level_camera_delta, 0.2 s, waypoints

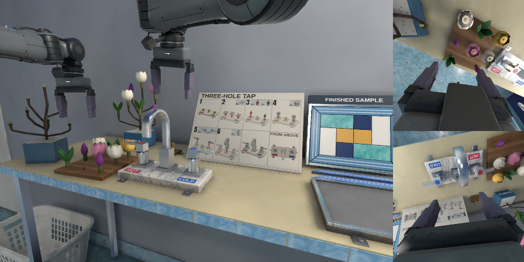R -72 5 611, -5 98 21, -93 -12 36, 94. L -411 79 696, 0 100 0, 100 0 -9, 94. Base. Camera 275, 0 20 98, 100 0 0

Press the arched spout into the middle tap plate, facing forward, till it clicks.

R529495493511500502501 L499500500500500500500 B500500500
